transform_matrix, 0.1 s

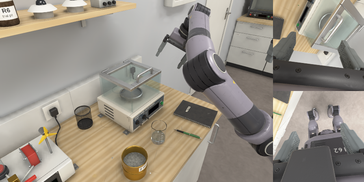R 341 28 395, 0 0 -100, 0 -100 0, 94. L 410 469 379, 25 37 -90, 31 84 43, 94. Camera -318 659 708, 83 -6 -55, -7 -100 -1
right matrix: 1.000 -0.001 0.000 0.341 -0.001 -1.000 0.001 0.028 0.000 -0.001 -1.000 0.395; gripper: 0.094
left matrix: -0.917 0.314 0.246 0.410 0.388 0.844 0.369 0.469 -0.092 0.434 -0.896 0.379; gripper: 0.094

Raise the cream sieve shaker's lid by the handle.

right matrix: 1.000 -0.001 0.000 0.340 -0.001 -1.000 0.000 0.028 0.000 0.000 -1.000 0.395
left matrix: -0.869 0.368 0.332 0.421 0.487 0.756 0.437 0.489 -0.090 0.541 -0.836 0.362; gripper: 0.054
